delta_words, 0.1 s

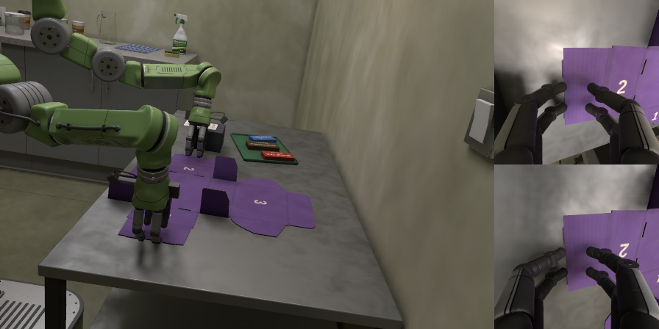R -134 474 838, 1 96 29, 5 -29 95, 30, tips 18 -23 147, 18 23 146, -18 23 146, -18 -23 147. L -104 474 1375, -2 96 -29, -5 -29 -96, 30, tips 18 23 147, 18 -23 147, -18 -23 147, -18 22 147. Base. Camera 496, 5 34 94, 99 -15 0

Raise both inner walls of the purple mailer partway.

R up 1 away 6 tipaway 0 open 1i500500500m500500500r500500500 L left 1 near 6 tipaway 0 close 1t500500500i500501500m500500499r500500500 B500500500
